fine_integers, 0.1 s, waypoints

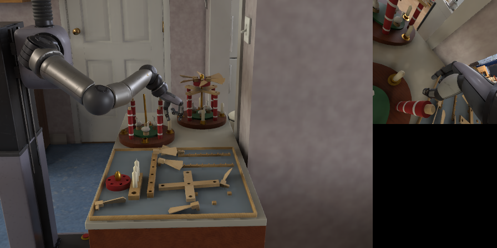R 505 -31 106, -2 3 -100, 100 -1 -2, 17, tips 13 19 105, 13 60 106, 6 36 62, -8 33 55. Base. Camera 503 -1403 598, 3 94 -35, 100 -4 -1
50481,-3075,10577,-22053,-21864,-105,1712,1314,1853,10505,1296,6011,10560,550,3638,6200,-848,3348,5538,0,0,0

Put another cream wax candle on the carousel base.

49276,-12125,10881,-22048,-21883,-73,1617,1326,1857,10509,1294,6014,10557,548,3673,6101,-850,3347,5549,3,24,2
